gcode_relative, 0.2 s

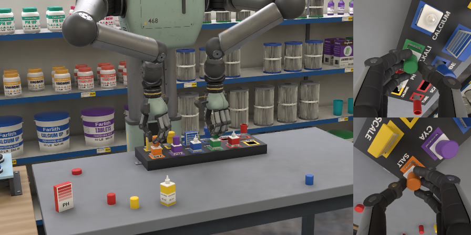R 264 -108 103, 1 1 -100, 69 73 1, 19, tips 0 -16 145, 23 11 145, 0 21 147, -23 10 145. L 263 120 99, 1 0 -100, -95 -31 -1, 19, tips 0 16 144, 23 -9 144, 0 -20 147, -23 -9 144. Base. Camera 1869 -569 608, -92 31 -25, 33 94 -3

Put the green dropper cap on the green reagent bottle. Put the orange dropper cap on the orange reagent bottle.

T1 G91 G1 X-0.1 Y0.0 Z-0.1 A0.2 B-0.2 C-5.4 S21.0
T1 M100 (thumb) 0.0 -3.0 0.0
T1 M100 (index) 0.0 0.9 0.0
T1 M100 (middle) 0.0 2.2 0.1
T1 M100 (ring) 0.0 0.9 0.0
T2 G91 G1 X0.0 Y0.8 Z-0.4 A0.0 B0.0 C-5.4 S19.7
T2 M100 (thumb) 0.0 2.1 0.0
T2 M100 (index) 0.0 -1.3 0.1
T2 M100 (middle) 0.0 -2.1 0.0
T2 M100 (ring) 0.0 -1.3 0.1
